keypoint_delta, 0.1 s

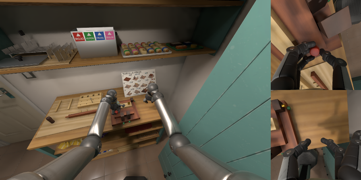R 132 636 560, 4 95 30, 99 -8 14, 27, tips 0 -23 145, 23 101 130, 0 22 147, -23 101 131. L -180 713 499, 0 100 0, -29 0 -96, 22, tips 0 17 144, 23 -10 144, 0 -23 147, -23 -9 144. Base. Head 0 41. Camera 810, 0 66 75, 100 0 0

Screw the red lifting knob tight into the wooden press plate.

R500500500504500501495501500t500500500i500502498m500500500r500502498 L499501502495500520509500477t500485494i500501500m500517495r500501500 B500500500
